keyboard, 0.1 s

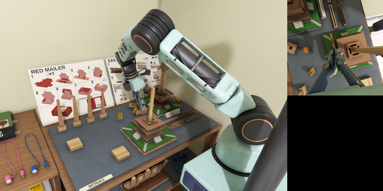R 32 532 856, 34 94 8, 58 -14 -80, 3. Base. Camera 674, 4 48 88, 100 -8 0

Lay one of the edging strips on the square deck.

> a3 f2 s4 x3
